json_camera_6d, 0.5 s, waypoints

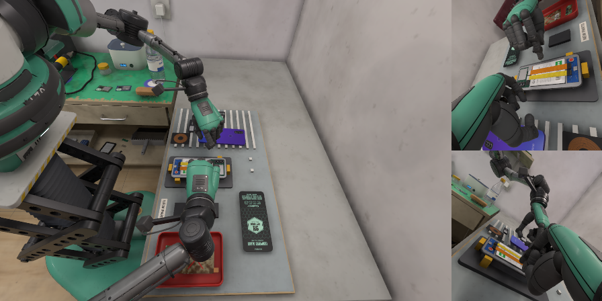R -76 59 567, -7 2 100, 3 -100 2, 0, tips 21 44 80, 17 47 124, 6 44 74, -10 40 66, -22 39 60. L -66 -24 655, -5 67 74, -55 -63 54, 13, tips 18 -27 107, 18 -66 108, 6 -43 74, -9 -40 65, -21 -39 60. Base. Camera 538, 6 -65 -75
{"right": {"position": [-0.076, 0.059, 0.567], "rotation": [-0.997, -0.032, -0.072, 0.031, -0.999, 0.025], "gripper": 0.000, "thumb": [0.021, 0.044, 0.080], "index": [0.017, 0.047, 0.124], "middle": [0.006, 0.044, 0.074], "ring": [-0.010, 0.040, 0.066], "little": [-0.022, 0.039, 0.060]}, "left": {"position": [-0.066, -0.024, 0.655], "rotation": [-0.833, 0.379, -0.402, -0.550, -0.634, 0.543], "gripper": 0.013, "thumb": [0.018, -0.027, 0.107], "index": [0.018, -0.066, 0.108], "middle": [0.006, -0.043, 0.074], "ring": [-0.009, -0.040, 0.065], "little": [-0.021, -0.039, 0.060]}, "base": [0.000, 0.000, 0.000]}

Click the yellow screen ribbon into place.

{"right": {"position": [-0.086, 0.035, 0.598], "rotation": [-0.997, -0.032, -0.072, 0.030, -0.999, 0.023], "gripper": 0.000, "thumb": [0.022, 0.044, 0.081], "index": [0.018, 0.048, 0.124], "middle": [0.006, 0.043, 0.074], "ring": [-0.010, 0.040, 0.066], "little": [-0.022, 0.039, 0.060]}, "left": {"position": [-0.087, -0.064, 0.688], "rotation": [-0.570, 0.596, -0.566, -0.820, -0.452, 0.350], "gripper": 0.013, "thumb": [0.018, -0.027, 0.107], "index": [0.018, -0.067, 0.108], "middle": [0.006, -0.044, 0.074], "ring": [-0.009, -0.040, 0.065], "little": [-0.021, -0.039, 0.060]}, "base": [0.000, 0.000, 0.000]}
